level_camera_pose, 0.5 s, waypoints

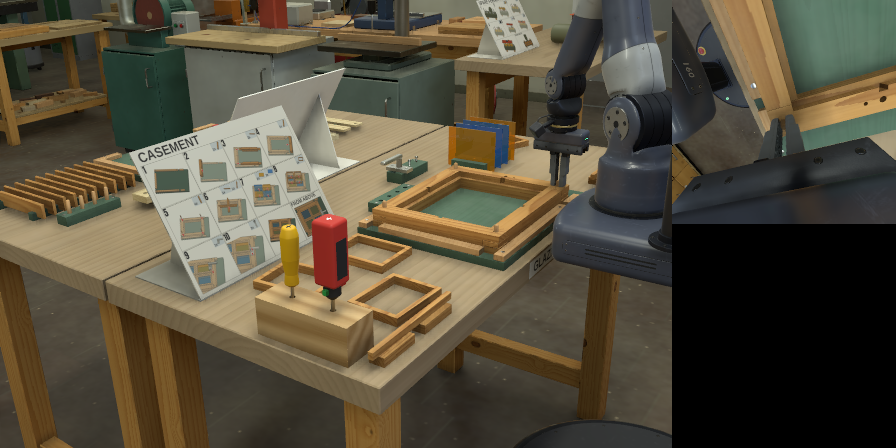R 483 570 1619, 0 100 1, -79 0 61, 8. Base. Camera 642, -2 38 93, 100 4 0
R621643655500600501421500561008 B500500500

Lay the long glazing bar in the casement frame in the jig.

R621642655500600501421499561023
